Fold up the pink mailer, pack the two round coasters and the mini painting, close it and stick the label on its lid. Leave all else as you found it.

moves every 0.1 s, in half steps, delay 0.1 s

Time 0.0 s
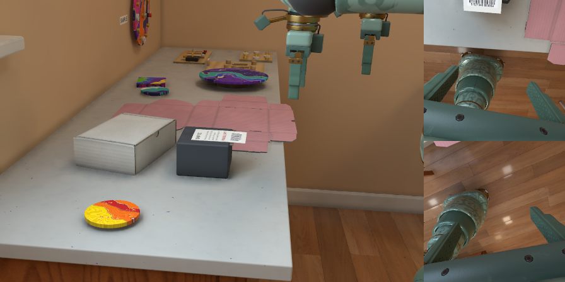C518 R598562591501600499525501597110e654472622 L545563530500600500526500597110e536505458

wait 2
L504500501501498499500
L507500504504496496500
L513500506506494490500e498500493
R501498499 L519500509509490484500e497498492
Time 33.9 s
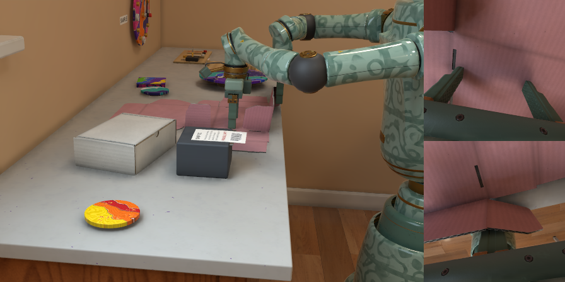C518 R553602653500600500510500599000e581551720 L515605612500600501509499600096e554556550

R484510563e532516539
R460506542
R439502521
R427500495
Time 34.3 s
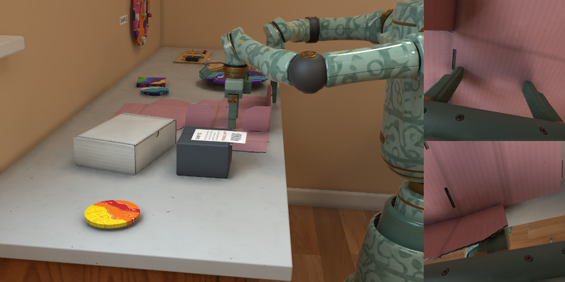C518 R545603662500600500510500599000e584553724 L515605612500600501509499600096e553556550

R428500473
R439500449
R456500432
R480500429
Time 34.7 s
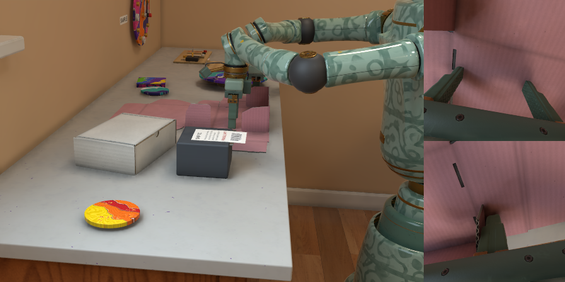C518 R533603653501600500510500599000e575553711 L515605612500600501509499600096e553556550

R499502435
R512502447
R521500458e493504478
R522500472
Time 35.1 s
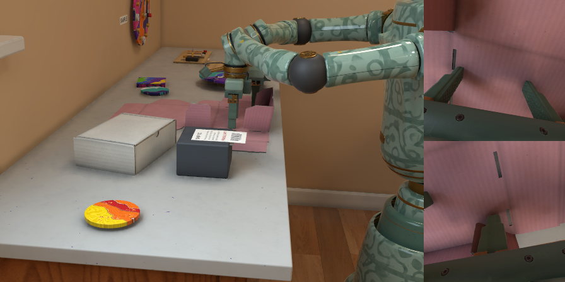C518 R535603640500600500510500599000e571552704 L515605612500600501509499600096e554556550

R516502482
R508502491
R499502501
R480500522
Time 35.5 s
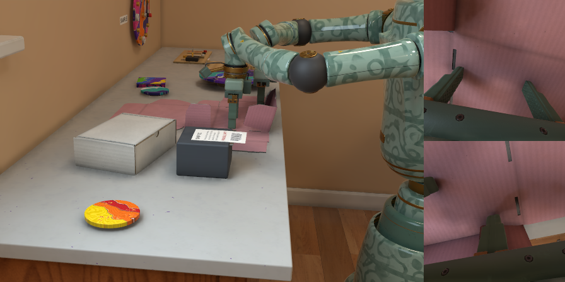C518 R537603639500600500510500599000e571553703 L515605612500600501509499600096e554556550

R466502545
R473502561
R482500569
R472490580
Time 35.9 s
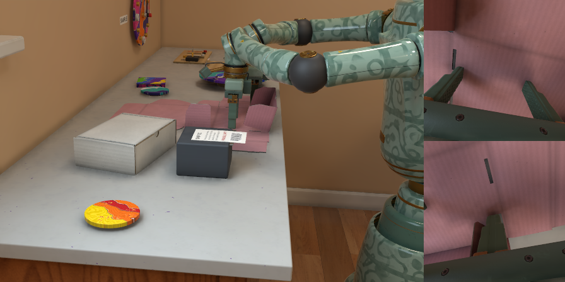C518 R532603651500600500510500599000e574553709 L515605612500600501509499600096e554556550

R454484585
R436486582
R425492573
R416500559500500500500
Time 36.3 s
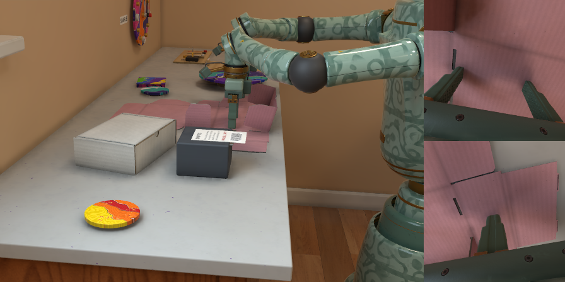C518 R520601668500600500510500599000e576551713 L515605612500600501509499600096e554556550

R409508545
R413518532
R422524522
R453518511
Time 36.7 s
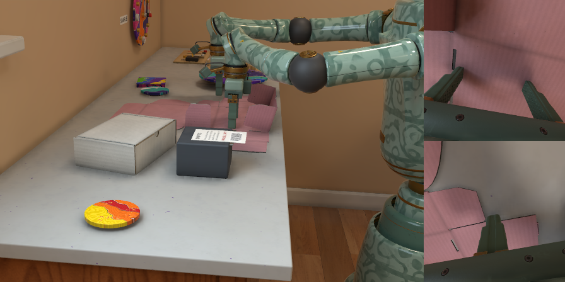C518 R501604676501600499510500599000e570552700 L515605612500600501509499600096e554556550

R482508503
hold
hold
hold
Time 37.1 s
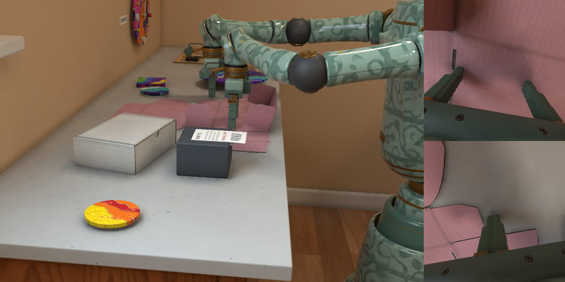C518 R500604676500600500510500599000e569552697 L515605612500600501509499600096e554556550

hold
R497502500
R497504500
hold
R499502499
hold
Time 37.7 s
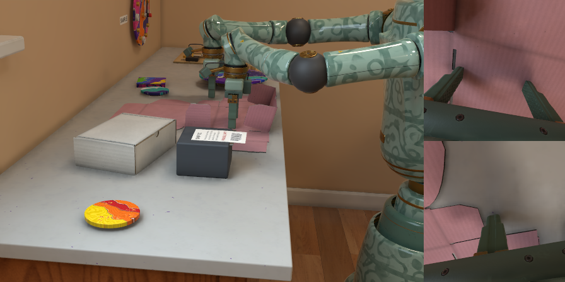C518 R500604676500600500510500599000e569552697 L515605612500600501509499600096e554556550

hold
R494508495
R491516489500498500500
R492512488
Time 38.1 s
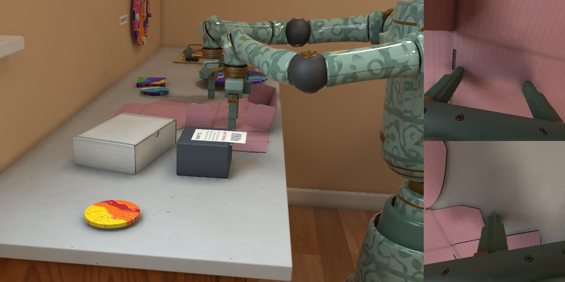C518 R499606675500600500510500600000e568552695 L515605612500600501509499600096e554556550

R495502488
R497490492
R498482496
R497472492
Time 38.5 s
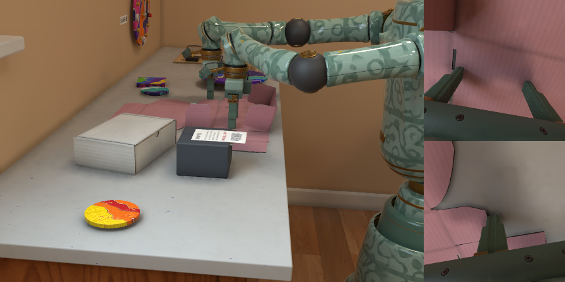C518 R498604673500600501510499600000e568551694 L515605612500600501509499600096e554556550

R496468486
R496464478
R495462472
R495466461
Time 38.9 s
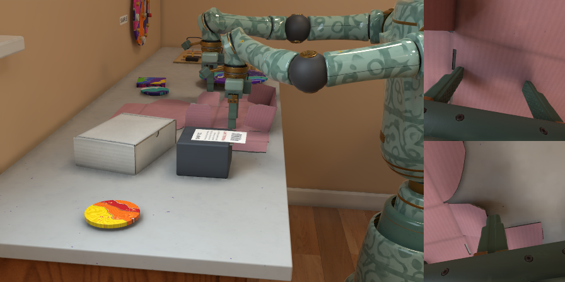C518 R498596670500600501510499600000e567547692 L515605612500600501509499600096e554556550

R493472454
R494486447
R492502442
R492518440
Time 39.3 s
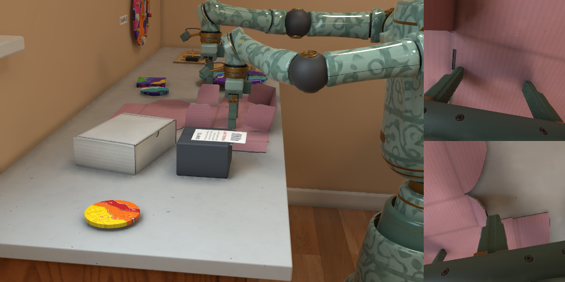C518 R497590662500600501510499599000e565543684 L515605612499600501509499600096e554556550

R492532440
R493522448
R496520454
R495528461
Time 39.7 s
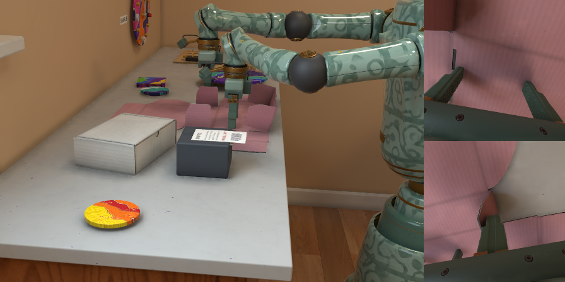C518 R496595650500600500510500600000e564545673 L515605612500600501509499600096e554556550

R495532469
R496534478
R496532483
R497520492
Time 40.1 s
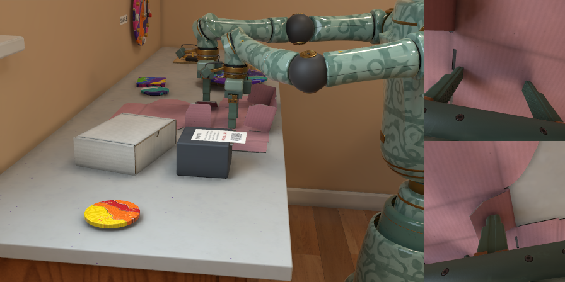C518 R496602644500600500510500600000e565546665 L515605612500600501509499600096e554556550

R499506499
R498488506
R499476513
R500470521
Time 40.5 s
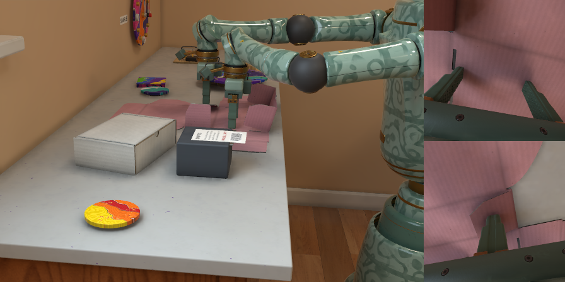C518 R496600645500600500510500600000e565546667 L515605612500600501509499600096e554556550

R500470530
R501474538
R501480544
R503484548
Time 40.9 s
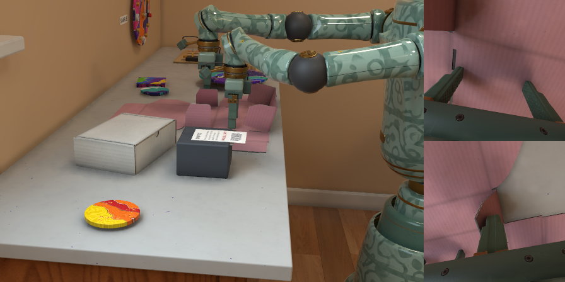C518 R496594653500600500510500600000e564545677 L515605612500600501509499600096e554556550

R501488547
R502494531
hold
R499502501
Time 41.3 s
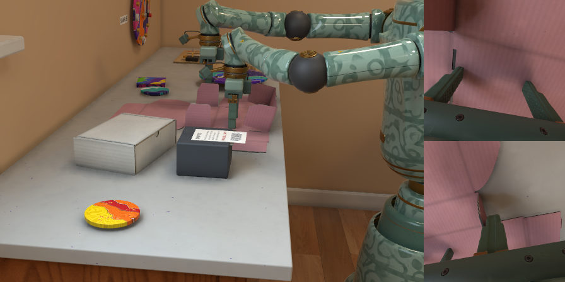C518 R497592659500600500510500600000e565545683 L515605612500600501509499600096e554556550

hold
hold
hold
R500502503 L504520501 B501500500
R506502505 L509520505 B504502500
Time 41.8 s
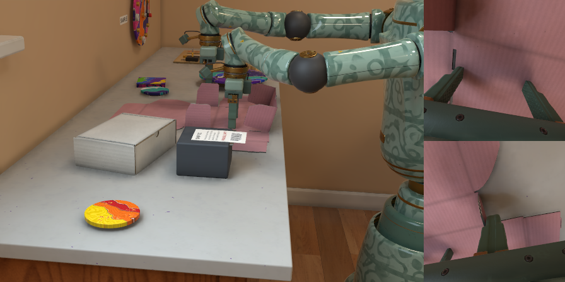C518 R497592659500600500510500600000e565545683 L515605612500600501509499600096e554556550

R512502511 L516520509 B506505500
R515502510 L519520512 B508507500
R516502512 L521520513 B509507500
R515502510 L518520510 B508506500
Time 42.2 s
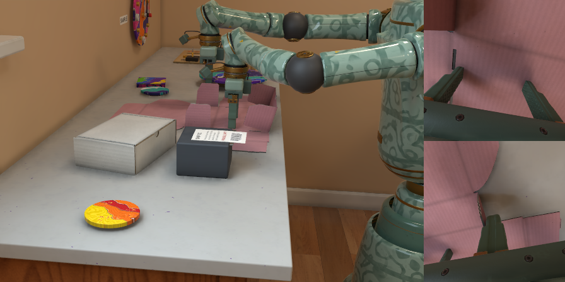C518 R497592659500600500510500600000e563547688 L515605612499600501509499600096e550556548

R509502508 L512520508 B505504500
hold
hold
hold
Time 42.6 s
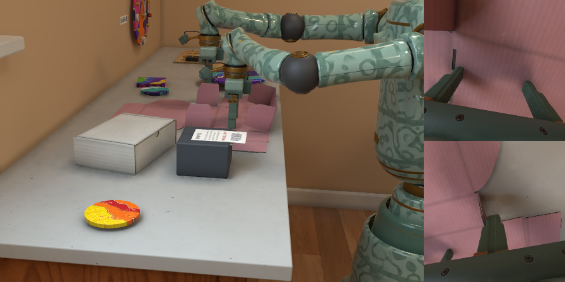C518 R497592659500600500510500600000e562547690 L515605612500600501509499600096e549556547

R494474498500500494525 L499500501500500500500
R491454492498500490530
R492472482498500490500
R497510476498500493500
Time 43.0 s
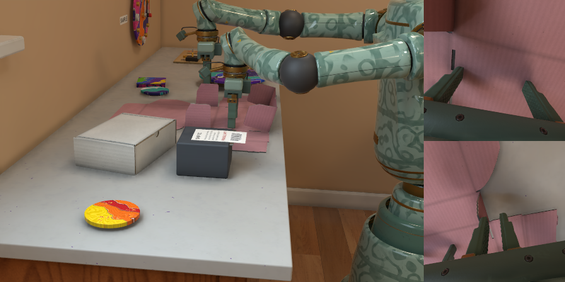C518 R495586658505600499510500600030e560542682 L515605612500600501509499600096e549555547

R499540483
R502552494501500499500
R503536500
hold
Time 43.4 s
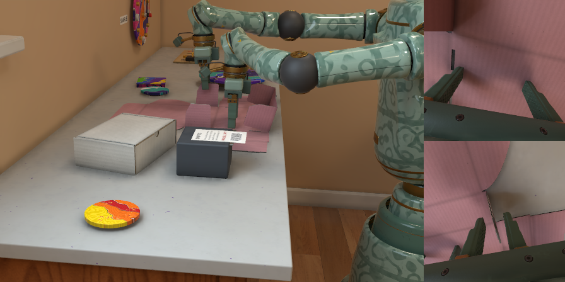C518 R495595655508600499510500600030e560546679 L515605612500600501509499600096e549555547

hold
R501500501500500500470
hold
hold
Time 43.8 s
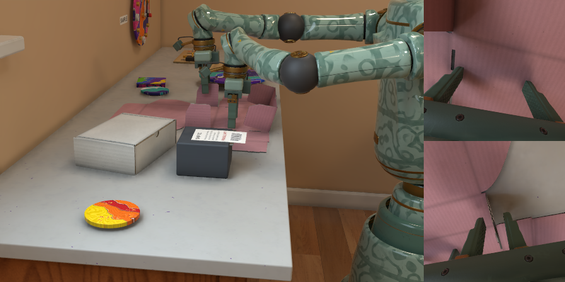C518 R495595655507600499510500600002e560546679 L515605612500600501509499600096e549555547

hold
hold
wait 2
R506496500502500515500 L500470497500500500482
R511492499505500531500 L497440495500500500467
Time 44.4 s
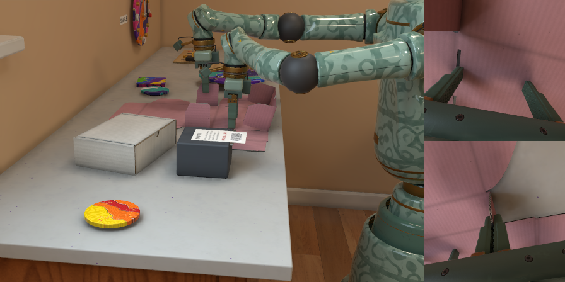C518 R496595655503600500509500600002e561547683 L515603612500600501509499600078e548554547

R517490502504500538500 L494428492499500499500
R518492500502500537500 L491432486498500496488
R518494497502498537500 L486434480500500494500
R518496497504498538500 L481434476498500493488
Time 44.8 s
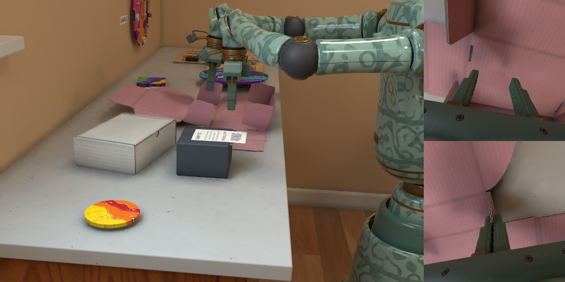C518 R499592655480598502510500599002e566552701 L513590610501600500509499600051e547544546

R520496499504500538500 L477440472498500493500
R520498499504500538500 L471450469498500493495
R518500497504498538500 L464462465498500493500
R518502497504498538500 L460472464500500494496
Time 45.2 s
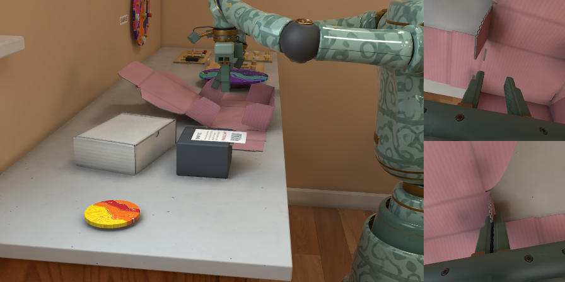C518 R503591655453588505510500599002e572556711 L507578603507600499509500600034e548536548

R520504499504498538500 L454482462500500494500
R518506497504498535500 L452490460498500496500
R513506498503500521500 L469496475
hold
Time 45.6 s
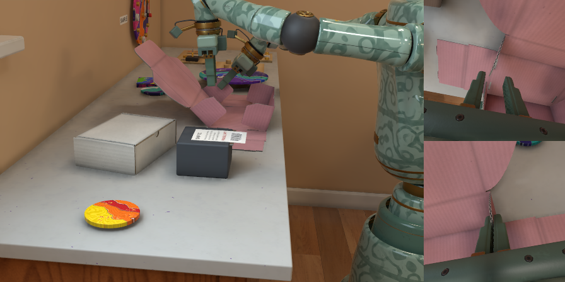C518 R507591654431572506510501600002e577561715 L498574596511599499509500600030e548534552

hold
hold
hold
hold
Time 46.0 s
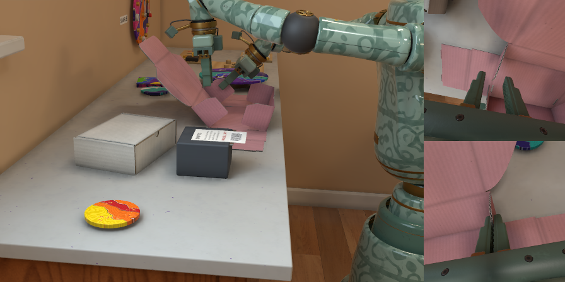C518 R507591654431572507510500600002e577561715 L497574595510599499509500600030e548534552

L501498499
hold
hold
hold
L499534507500502500500
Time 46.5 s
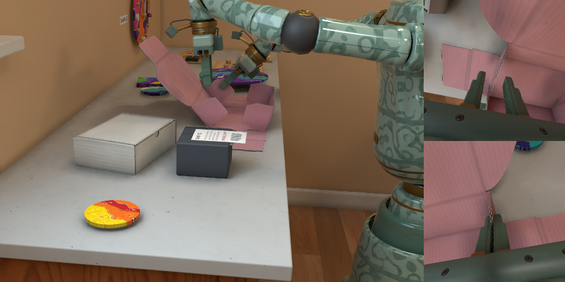C518 R507591654431572507510500600002e577561715 L497574595510599499509500600030e548534552

L498570514
L501580514501502499500
L503564508
L503536503
